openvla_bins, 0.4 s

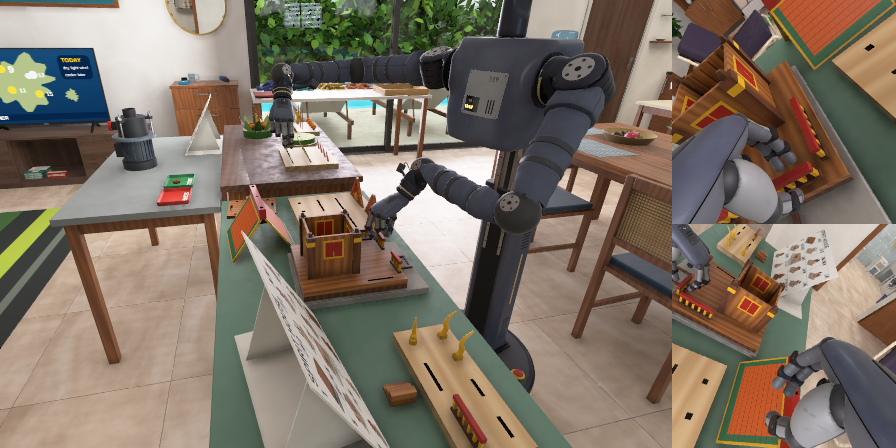R -153 -262 1268, -1 90 44, 8 44 -90, 23, tips 15 28 124, 24 65 125, 6 65 125, -10 40 66, -22 39 59. L 132 28 1168, -3 89 46, 96 -10 26, 25, tips 15 -27 125, 24 -67 126, 6 -67 125, -10 -41 64, -21 -38 58. Base. Camera 632, 1 -90 -44

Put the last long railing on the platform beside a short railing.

128 128 128 128 128 128 60 128 128 128 128 128 128 128 128 128 128 128 128 128 128 128 134 119 83 127 129 127 68 128 128 128 128 128 128 128 128 128 128 129 129 128 128 129 128 128 128
